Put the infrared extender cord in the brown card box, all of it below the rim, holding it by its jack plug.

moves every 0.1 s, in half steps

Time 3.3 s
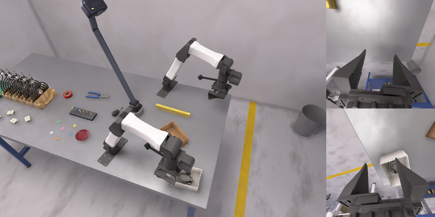C548 R486734363499600502555499584075 L566736486499600500554501584075

R500500500500500500494
R510500497499498498500
R527502495496494495479
R556504489489486491500
R590508479484478484478
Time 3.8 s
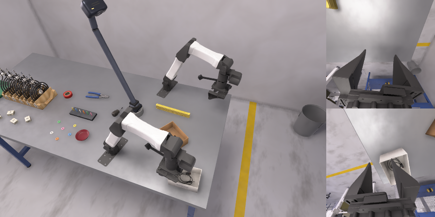C548 R489734362501600500553499585043 L566736486499600500554501584075

R623510475479470481500
R644510469473464478491
R646514468472462476500
R634524470471464478500
R606536473476470484500
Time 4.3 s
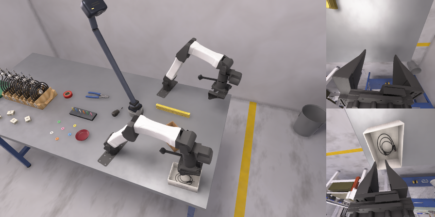C548 R513735359517598489536505593024 L566736486499600500554501584075

R576548478483478489500
R550546481486486493500
R531534484
hold
hold
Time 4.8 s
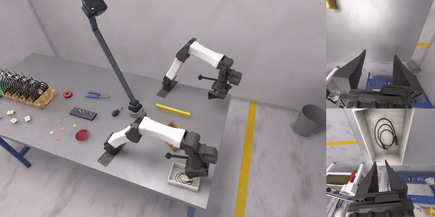C548 R520739356523596484530509595024 L566736486499600500554501584075

R507520496496496501500
R506534500498494501500
R504552502502494499500
R505570503503494497500
R508574504504494492500
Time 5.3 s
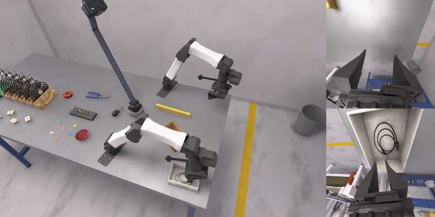C548 R519748356520597486529508595024 L566736486499600500554501584075

R517564501
R523548499500494484500
R527534495
R529530494
R522530495
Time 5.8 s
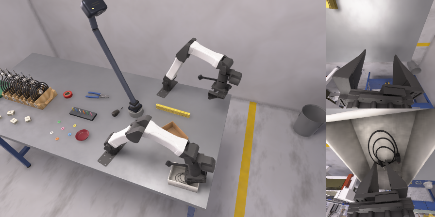C548 R520759357522597487527506596024 L566736486499600500554501584075

R516530497
R513530497
hold
hold
R517526496499498493476
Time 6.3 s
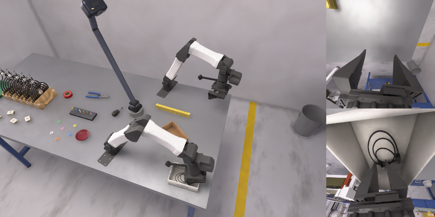C548 R520759357524596486527507596022 L566736486499600500554501584075

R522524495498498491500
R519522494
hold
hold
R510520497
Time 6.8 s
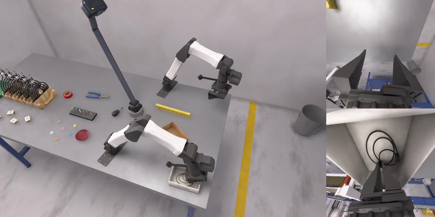C548 R522759357527595486527507596007 L566736486499600500554501584075

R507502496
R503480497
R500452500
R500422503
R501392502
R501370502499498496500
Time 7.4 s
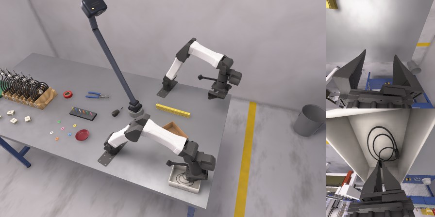C548 R522754356527595486527507596007 L566736486499600500554501584075

R498350504498498491500
R492338512496498485500
R484330521496498483500
R481326527494498481500
R484346527496498483500
